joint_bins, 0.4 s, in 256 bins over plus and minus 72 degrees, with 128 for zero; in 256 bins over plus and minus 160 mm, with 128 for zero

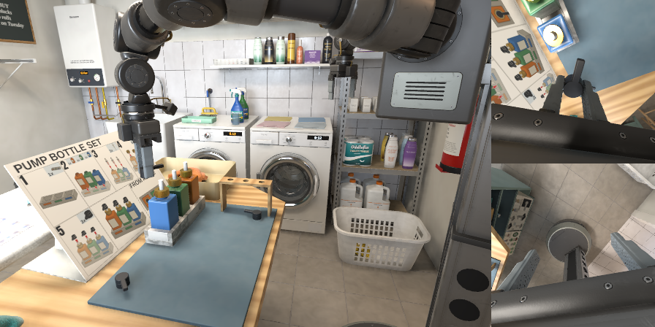R joints 135 53 -129 139 -71 16 -166, 370 -350 331, -1 0 -100, -42 -91 1, 110. L joints 104 52 -119 79 -74 11 10, 549 494 228, 0 1 -100, -96 29 0, 27. Torso joints 875. Base. Camera -2 883 453, 54 -78 -32, -82 -57 -1

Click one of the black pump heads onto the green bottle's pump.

128 128 128 128 128 128 128 255 127 119 129 128 129 129 207 35 128 128 128 128
